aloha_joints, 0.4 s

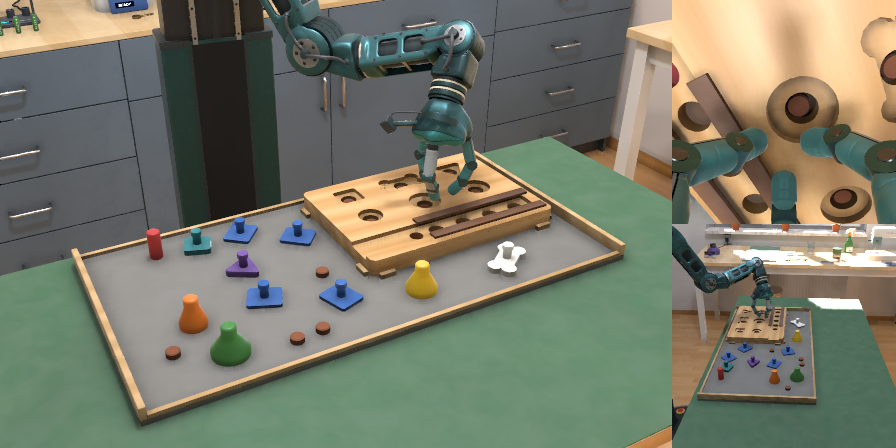R joints -48 25 80 -41 -104 -95, 421 272 74, 0 0 -100, -68 73 0, 28, tips 0 -22 153, 19 11 152, -19 11 153. Torso joints 756. Base. Camera 1495 -284 699, -82 28 -50, 33 94 -2
[-0.836, 0.428, 1.391, -0.720, -1.811, -1.663, 0.19, 0.000, -0.022, 0.153, 0.019, 0.011, 0.152, -0.019, 0.011, 0.153, 0.756, 0.000, 0.000, 0.000]

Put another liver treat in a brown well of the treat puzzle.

[-0.597, 0.321, 1.580, -0.701, -1.724, -1.896, 0.19, 0.000, -0.022, 0.152, 0.019, 0.011, 0.152, -0.019, 0.011, 0.153, 0.756, 0.000, 0.000, 0.000]
